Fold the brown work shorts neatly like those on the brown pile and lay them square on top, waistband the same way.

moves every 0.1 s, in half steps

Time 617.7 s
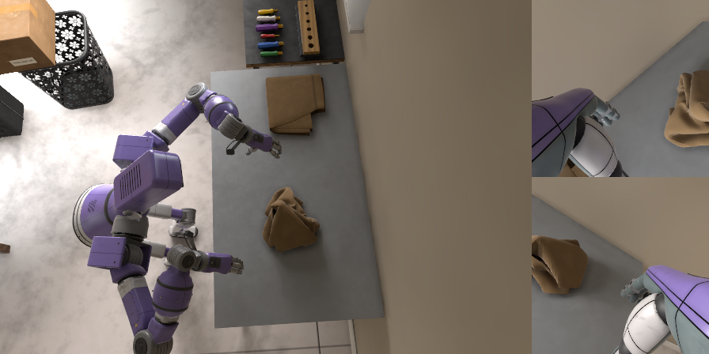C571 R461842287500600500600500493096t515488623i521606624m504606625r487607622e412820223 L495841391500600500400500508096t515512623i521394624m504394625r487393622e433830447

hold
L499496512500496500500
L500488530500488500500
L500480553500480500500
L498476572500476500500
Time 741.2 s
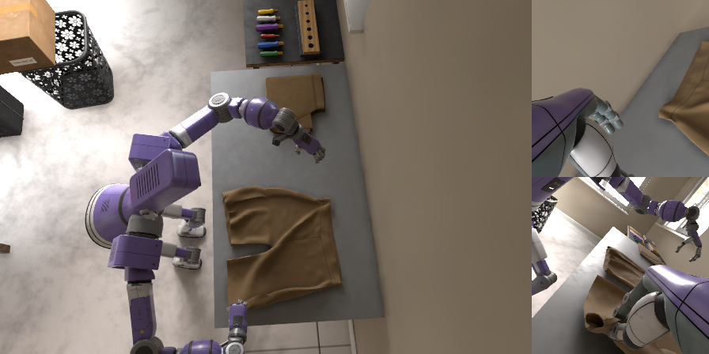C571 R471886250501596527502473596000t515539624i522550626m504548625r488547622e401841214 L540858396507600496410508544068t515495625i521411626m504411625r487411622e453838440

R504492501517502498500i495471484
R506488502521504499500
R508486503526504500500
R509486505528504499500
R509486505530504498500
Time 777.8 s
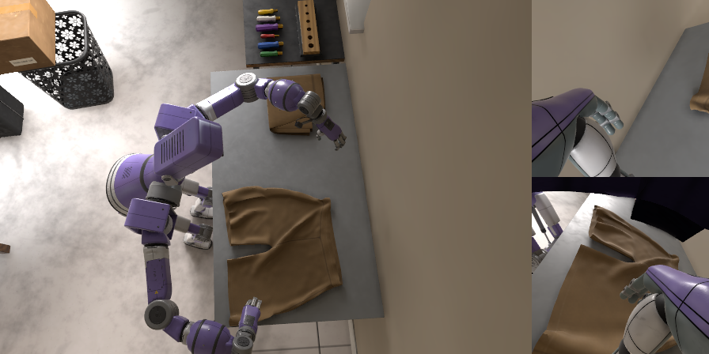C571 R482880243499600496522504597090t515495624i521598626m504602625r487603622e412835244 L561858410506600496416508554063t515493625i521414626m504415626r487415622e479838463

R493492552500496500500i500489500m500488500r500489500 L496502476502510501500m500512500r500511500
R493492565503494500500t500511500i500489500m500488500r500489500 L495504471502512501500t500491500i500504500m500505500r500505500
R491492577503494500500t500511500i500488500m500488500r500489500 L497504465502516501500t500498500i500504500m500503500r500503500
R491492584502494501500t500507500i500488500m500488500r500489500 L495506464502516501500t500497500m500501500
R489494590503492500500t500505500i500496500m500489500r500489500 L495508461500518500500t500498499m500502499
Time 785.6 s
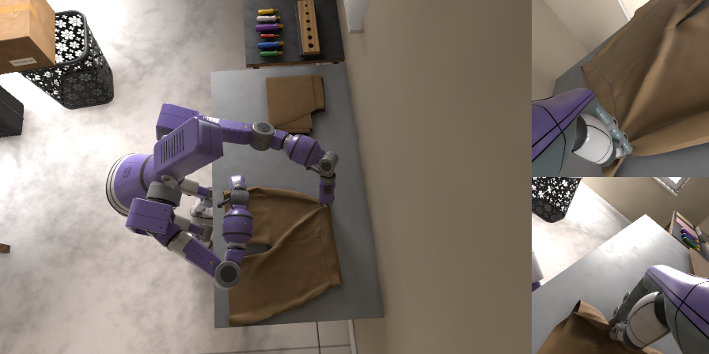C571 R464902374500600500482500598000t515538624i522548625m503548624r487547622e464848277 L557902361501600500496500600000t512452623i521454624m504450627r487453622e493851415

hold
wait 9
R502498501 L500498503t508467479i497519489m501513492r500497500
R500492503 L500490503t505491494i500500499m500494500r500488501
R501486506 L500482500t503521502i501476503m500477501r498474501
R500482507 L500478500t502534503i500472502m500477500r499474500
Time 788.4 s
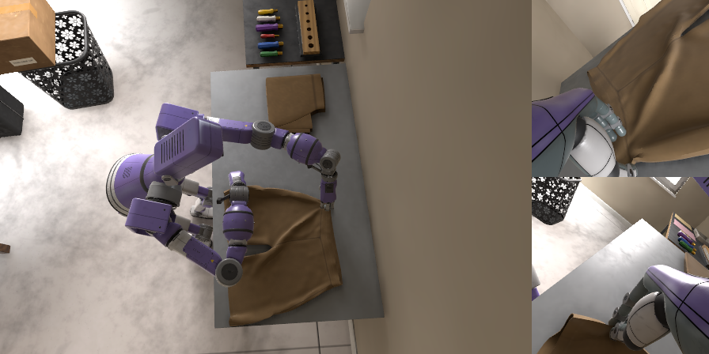C571 R464895376500600500482500598000t514539624i522548625m503548624r487547622e466844279 L558896360500600499495501600036t515478624i521427625m504425625r488425622e493848415

L513508487494494498500t500494499i500504499m500502499r500502500
L511510489493494500500t501482496i500512498m500507499
L509512492494494501500t500498500i500502500m500501500
L504516495496494499500t500508502i500495501m500499501
L501518498496496499500
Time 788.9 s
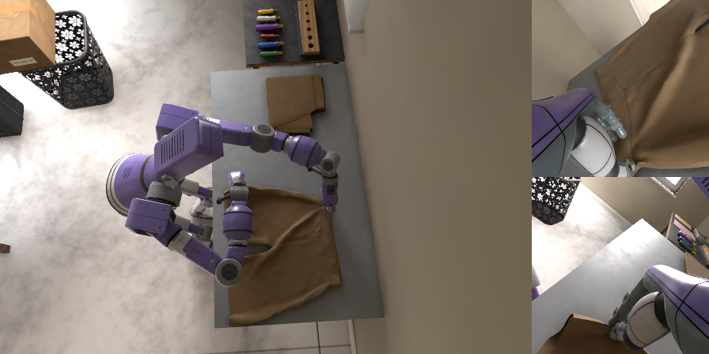C571 R464895376500600500482500598000t514539624i522548625m503548624r487547622e466844279 L560899358501600494490506599033t515476624i521428625m504427625r488426622e493850412

L502518501
L500514500
L498508499
L500502500
hold
hold
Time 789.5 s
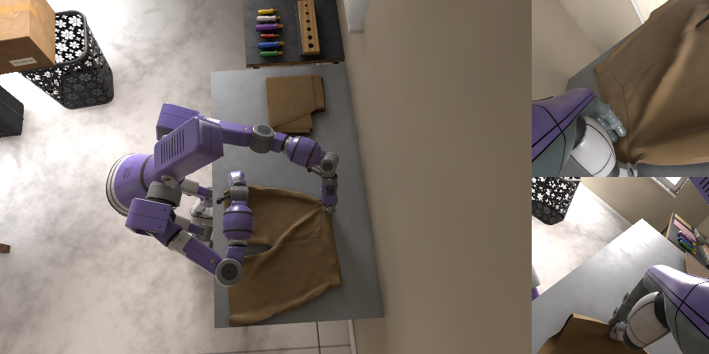C571 R464895376500600500482500598000t514539624i522548625m503548624r487547622e466844279 L560901358501600493490507599038t515480625i521427625m504427625r488426622e493851412

Lt499500499
L500504500
L500506500
L500506500
L500506500
L500508500t501499501
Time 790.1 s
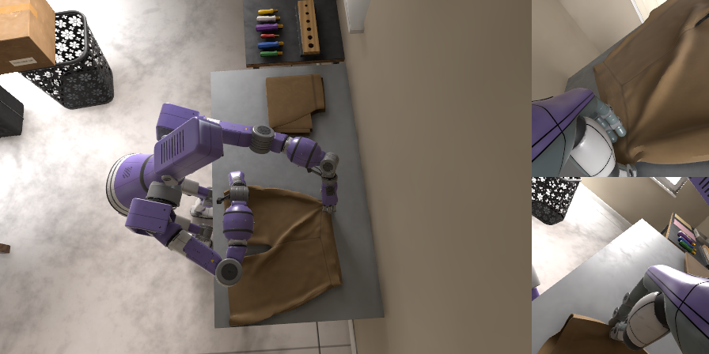C571 R464895376500600500482500598000t514539624i522548625m503548624r487547622e466844279 L560902358501600493490507599038t515480624i521427625m504427625r488426622e493851411

hold
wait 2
L498510499
hold
L500510500
hold
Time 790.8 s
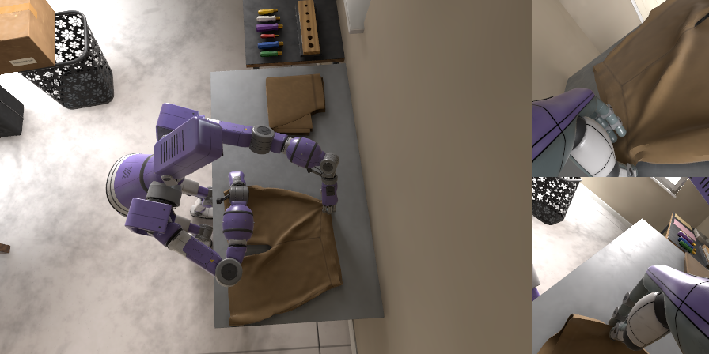C571 R464895376500600500482500598000t514539624i522548625m503548624r487547622e466844279 L560902358501600493490507599038t515480625i521427625m504427625r488426622e493851411

hold
Lt500496500i500502500m500503500r500504500
Lt500494500i500505500m500505500r500506500
Lm500505500r500506500
L498508499t500494500i500505500m500505500r500506500
Lt500494500i500505500m500505500r500506500
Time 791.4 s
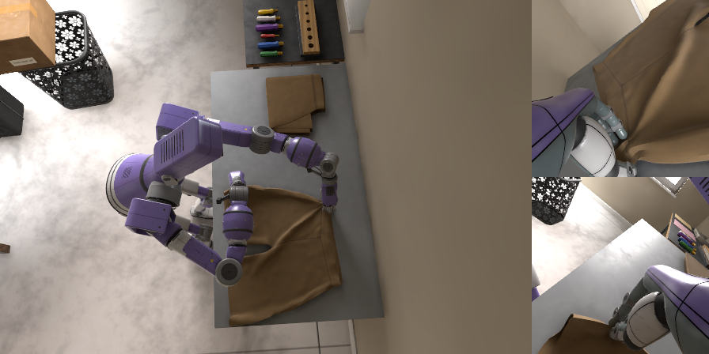C571 R464895376500600500482500598000t514539624i522548625m503548624r487547622e466844279 L560902358501600493490507599031t514477625i521431625m504432625r488434622e493851411

Lt501493500i500505500m500505500r500506500
Lt501492499i500505500m500506500r500506499
Lt501492499i500505500m500506500r500506499
Lt500493500i500505500m500506500r500506500
L500508500t500495500i500506500m500506500
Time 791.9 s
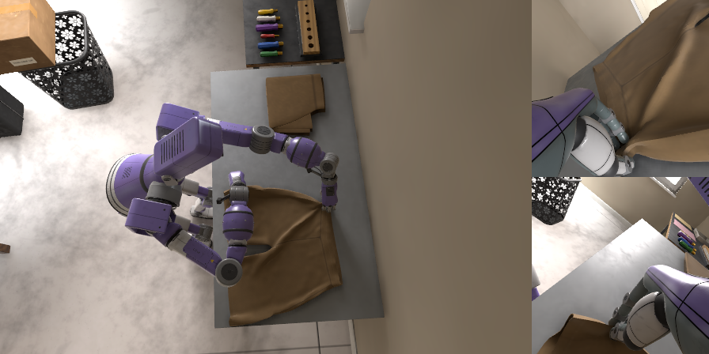C571 R464895376500600500482500598000t514539624i522548625m503548624r487547622e465844279 L560902357501600493490507599015t515470625i521439626m504439626r488443622e493851411

Lt500495500i500506500m500506500r500505500
L502510501t500493499i500506499m500507499r500506500
Lt500493499i500507499m500507499r500505500
Lt500493499i500507499m500501499r500505500
hold
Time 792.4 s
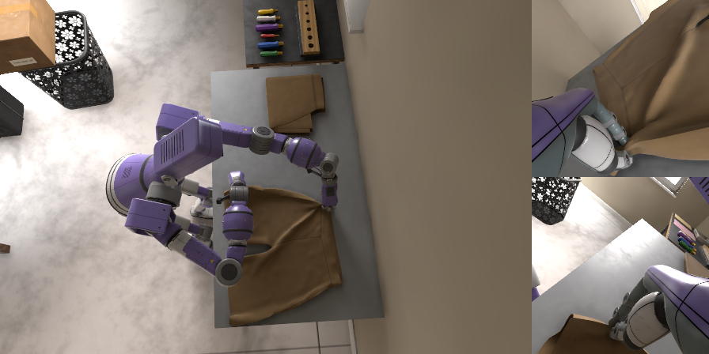C571 R464895376500600500482500598000t514539624i522548625m503548624r487547622e465844279 L560902357501600492490508599005t515465625i521445626m504445626r488450622e493851411

Lt500497499i500503499m500502499
L499510504t502481493i499512495m500508497
Lt504465483i498521490m501513495
Lt506456473i497527485m501515492
Lt506457474
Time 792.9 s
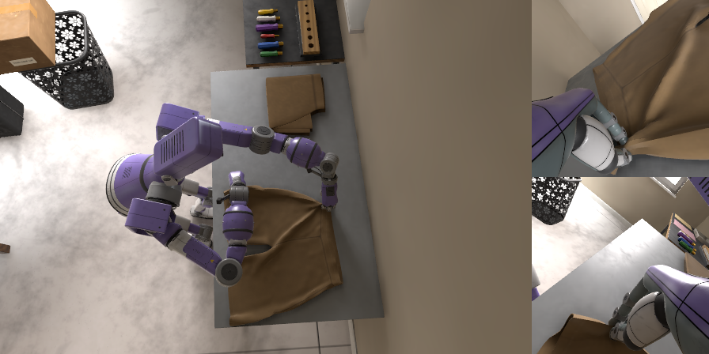C571 R464895376500600500482500598000t514539624i522548625m503548624r487547622e466844279 L560902357501600492490508599001t515462624i521446626m503447625r488453622e493851411

hold
Li497528485
Lt506458474m504513493
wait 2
R503488500500502500500 L500504503
R506474499 L499496502501500498500
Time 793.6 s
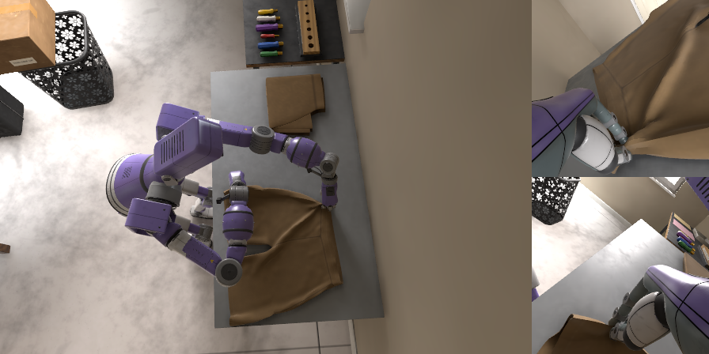C571 R464893376500600500483500599000t514539624i522548625m503548624r487547622e466844279 L560902357501600493490507599000t515461624i521445626m501448624r488453622e493851411

R506462499500502500500 L499486502502498497500i497529485
R507456498500504500500 L500478500502498497500
R507448498e501464496 L498472499501500496500m504513494
R508446496503504500500 L500470497501500496500t506457474
R510448493503506500500 L500470497502498494500
